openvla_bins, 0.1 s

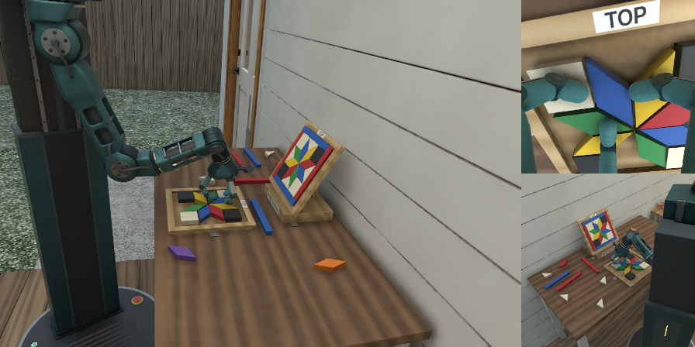R -132 89 1192, -9 91 41, -40 35 -85, 44, tips 0 -30 136, 27 16 136, -25 15 136. Base. Camera 1431, 9 -90 -42

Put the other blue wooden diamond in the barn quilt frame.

127 123 130 128 123 126 75 128 130 128 127 127 128 128 128 128 128 128 128
